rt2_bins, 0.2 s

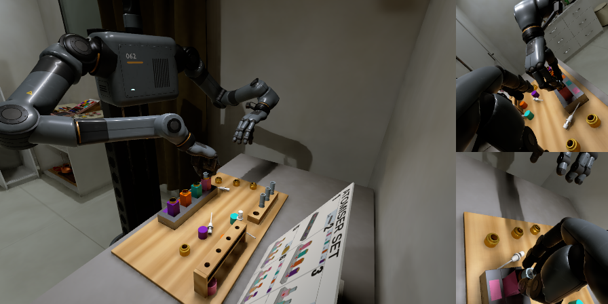R 423 2 103, 2 5 -100, 50 86 5, 13, tips 17 31 123, 25 61 125, 6 60 124, -14 43 56. L 447 193 181, 5 -34 -94, -12 93 -35, 96, tips 17 13 122, 29 -106 123, 6 -107 125, -18 -107 121. Camera 925 -482 493, -58 70 -40, 76 65 4

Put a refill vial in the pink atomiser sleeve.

0 128 128 128 128 128 128 191 128 122 128 129 135 128 128 134 128 128 127 131 128 128 128 128 128 128 0 128 128 128 128 128 128 128 128 128 128 128 128
